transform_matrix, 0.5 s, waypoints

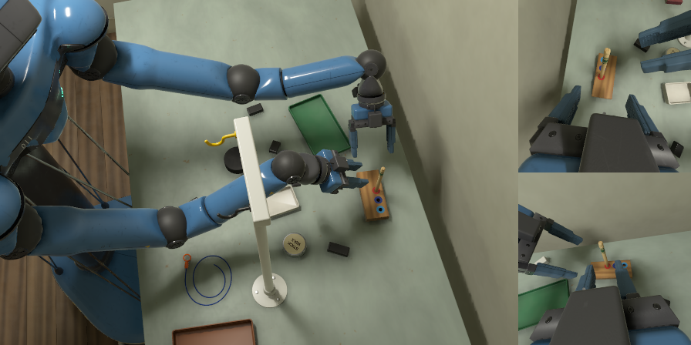R 723 173 156, 71 36 -60, 46 -89 0, 38. L 747 269 123, 20 -58 -79, -94 -33 0, 84. Base. Camera 695 -459 1410, -15 42 -90, 97 24 -6
right matrix: 0.537 0.458 0.708 0.723 0.277 -0.889 0.365 0.173 0.797 0.000 -0.605 0.156; gripper: 0.038
left matrix: 0.265 -0.942 0.205 0.747 -0.742 -0.335 -0.581 0.269 0.616 0.002 -0.788 0.123; gripper: 0.084
base: 0.000 0.000 0.000

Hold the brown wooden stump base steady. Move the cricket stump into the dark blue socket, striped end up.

right matrix: 0.538 0.458 0.708 0.723 0.277 -0.889 0.365 0.172 0.796 0.000 -0.605 0.120
left matrix: 0.265 -0.942 0.204 0.746 -0.742 -0.335 -0.581 0.269 0.616 0.002 -0.788 0.088
